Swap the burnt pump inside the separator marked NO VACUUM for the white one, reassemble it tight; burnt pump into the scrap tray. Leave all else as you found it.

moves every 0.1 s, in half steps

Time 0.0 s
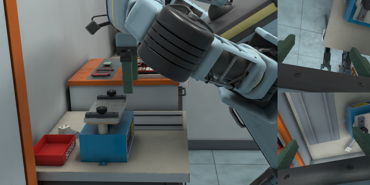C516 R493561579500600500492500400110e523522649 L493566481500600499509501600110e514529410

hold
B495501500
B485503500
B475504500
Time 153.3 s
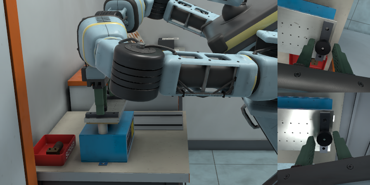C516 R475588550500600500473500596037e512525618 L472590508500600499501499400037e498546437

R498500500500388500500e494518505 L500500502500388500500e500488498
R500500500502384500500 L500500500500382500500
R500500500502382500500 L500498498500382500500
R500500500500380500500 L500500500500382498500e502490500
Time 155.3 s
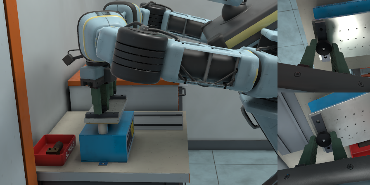C516 R475588551500600500481500402027e509537620 L472590508500600500544500590029e499538437

R502502500498618500500e504484500 L500500498500620500500e498514498
R502502500498618500500 L500500498500620500500
R502502500498620500500 L500500498500620502500e498512498
R502502500500620500500 L500500498502618502500
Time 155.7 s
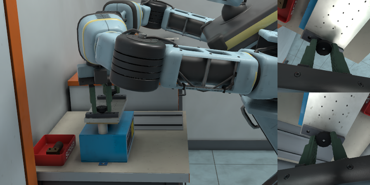C516 R475588551500600500407500464027e510534620 L472590508500600500600500510029e498541437

R502502500500618500500e506478497 L500500498500618502500e500510498
R502502500500618500500 L500500498500620502500
R502502500500618500500 L500500498500620502500e500506498
R502502500500620500500 L500500498500620502500
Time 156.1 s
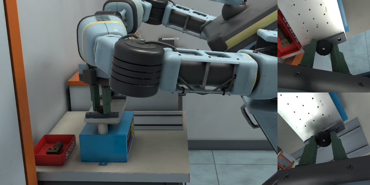C516 R475588551500600500409500541027e511530619 L472590508501600500577499436029e498544437

R502502498498618500500e508476495 L500500498502616502500
R502502498498616500500 L500500498502614502500
R502502498500604500500 L500500498502604502500e500506496
R502502500500588500500 L500500498502590502500
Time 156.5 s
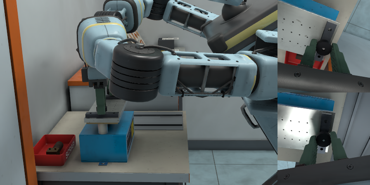C516 R475588550500600500481500598027e512525618 L472590508501600499493499400029e497546437

R502502500500560500500 L500500498502562502500
R502502500500528500500 L500500498502528502500
hold
hold
